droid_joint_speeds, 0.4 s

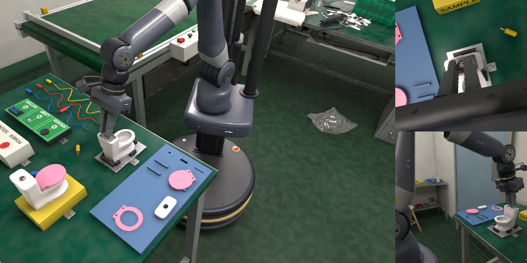R joints 35 22 88 5 48 -14, 477 -272 938, 34 -15 -93, -41 -91 0, 12. Torso joints 385. Base. Camera 1012 57 1513, -71 -8 -69, -17 98 6

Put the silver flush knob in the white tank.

[0.01, 0.02, 0.03, 0.01, -0.05, -0.02, 0.92, 0.000, 0.000, 0.000, 0.000]
